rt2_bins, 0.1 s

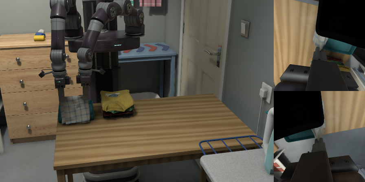R 458 -270 136, 4 -1 -100, 100 0 4, 3. L 460 -149 135, 7 -6 -100, -100 -1 -7, 4. Base. Camera 1996 -185 792, -91 18 -38, 20 98 -1

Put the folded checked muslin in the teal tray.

0 121 128 125 129 130 128 255 121 128 125 130 130 128 239 128 128 128
